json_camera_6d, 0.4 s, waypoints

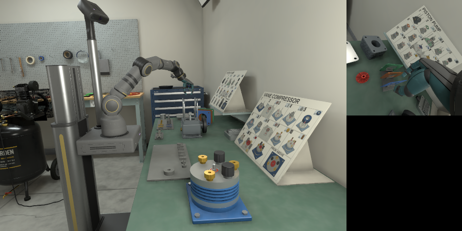R 109 -156 1429, 4 98 19, 95 -9 29, 18, tips 13 18 105, 13 61 105, 5 37 62. Base. Camera 368, -4 -98 -20
{"arm": {"position": [0.109, -0.156, 1.429], "rotation": [-0.299, -0.170, 0.939, 0.953, -0.093, 0.287], "gripper": 0.018, "thumb": [0.013, 0.018, 0.105], "index": [0.013, 0.061, 0.105], "middle": [0.005, 0.037, 0.062]}, "base": [0.000, 0.000, 0.000]}

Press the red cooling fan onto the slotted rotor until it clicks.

{"arm": {"position": [0.112, -0.063, 1.526], "rotation": [-0.591, -0.132, 0.795, 0.805, -0.147, 0.574], "gripper": 0.018, "thumb": [0.013, 0.018, 0.105], "index": [0.013, 0.061, 0.105], "middle": [0.005, 0.037, 0.063]}, "base": [0.000, 0.000, 0.000]}
